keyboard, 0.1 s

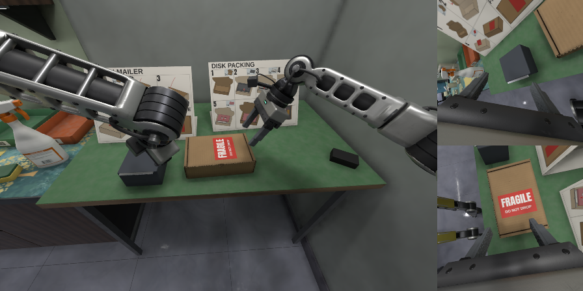R 98 308 397, -47 88 -1, -10 -3 99, 79. L -183 272 292, -50 73 47, 59 68 -44, 89. Base. Camera 461, 0 68 74, 100 0 0

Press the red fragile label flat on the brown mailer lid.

R> d22 r9 w1 z8 L> a2 r1
